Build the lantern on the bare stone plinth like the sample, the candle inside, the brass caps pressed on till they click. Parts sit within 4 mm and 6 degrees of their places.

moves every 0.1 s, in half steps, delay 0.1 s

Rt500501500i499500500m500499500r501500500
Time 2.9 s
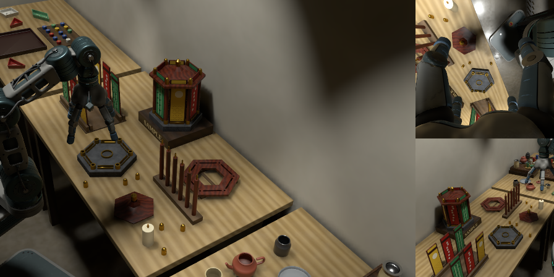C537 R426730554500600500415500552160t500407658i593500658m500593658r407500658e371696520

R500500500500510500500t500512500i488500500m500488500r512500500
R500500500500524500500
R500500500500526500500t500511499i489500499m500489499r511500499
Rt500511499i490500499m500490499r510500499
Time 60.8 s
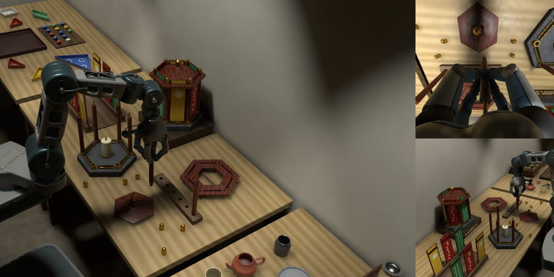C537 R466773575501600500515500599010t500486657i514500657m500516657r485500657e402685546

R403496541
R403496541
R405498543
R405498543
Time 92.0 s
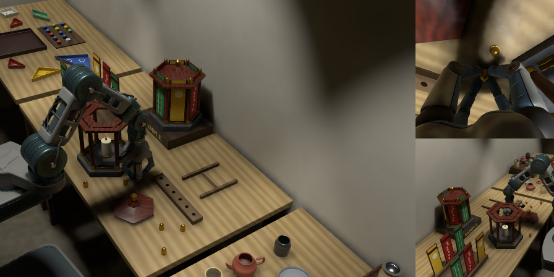C537 R455816596500600500473500596022t500480658i521500658m500521658r479500658e419697565

R500500500t500506500i494500500m500494500r506500500
Ri494500500m500497500r506500500
Rt500506497i492500496m500491496r509500496
Rt500517490i476500485m500475485r525500485
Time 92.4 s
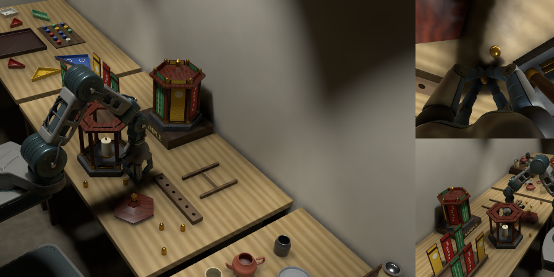C537 R455816596500600500473500596014t500484659i516500659m500517659r483500659e419697565

Rt500526482i463500471m500461471r538500471
Rt500528480i460500467m500458466r541500466
R500498500t500527481i461500468m500459467r540500467
R500486500
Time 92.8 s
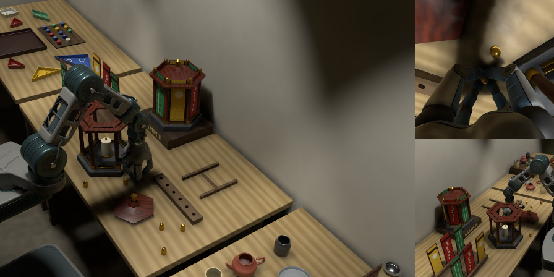C537 R455817596500600500473500596010t500487657i514500657m500515658r485500658e419697565

R500470500t500526482
R500442500
R498418500
R498402500
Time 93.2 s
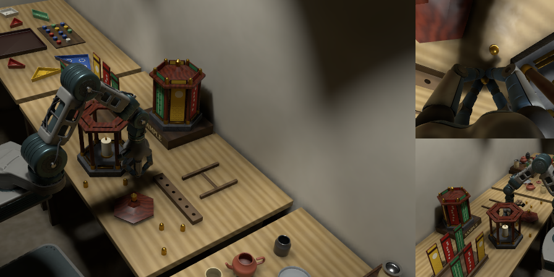C537 R455808596500600500473500596010t500487657i514500657m500515658r485500658e414693560

R496398501
R494396501
R490396500
R488396501
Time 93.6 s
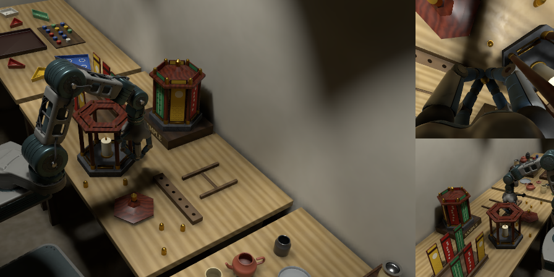C537 R454786597501600500473500596010t500487657i514500657m500515658r485500658e405687553

R486396501
R480398503
R472400502
R458406504
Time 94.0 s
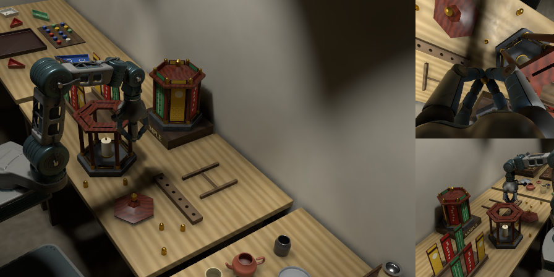C537 R450764597501600500473500596010t500487657i514500657m500515658r485500658e397685548

R448416504
R444442507e478498474
R443470511
R443486528
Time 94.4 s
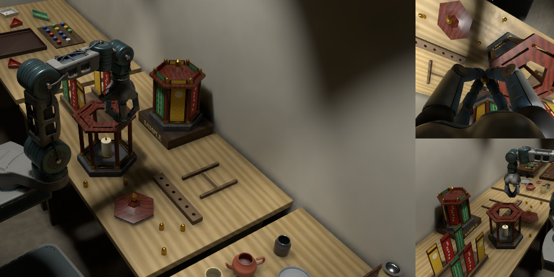C537 R440749598501600500473500596010t500487657i514500657m500515658r485500658e392684543

R442492552
R441494573
R439494580
R439492584
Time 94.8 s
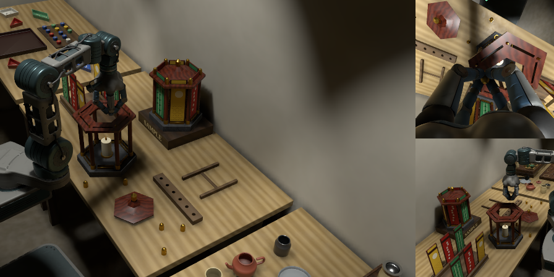C537 R427747610500600500473500596010t500487657i514500657m500515658r485500658e393684548

R440494586t500525483i461501468m500459466r540501467
R440498588
R442506585
R448520578
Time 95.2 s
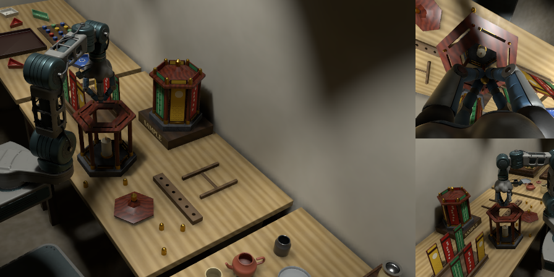C537 R415746628500600500473501596010t500487657i514500657m500515657r485500658e394684561

R456534566
R472536539
R488532517
R499518502
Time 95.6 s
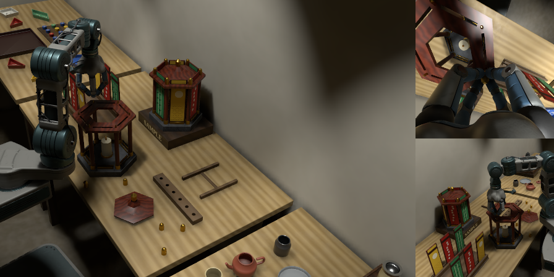C537 R407753640500600499473501596010t500487657i514500657m500515657r485500658e395685569

hold
hold
hold
Ri461501469r540501467
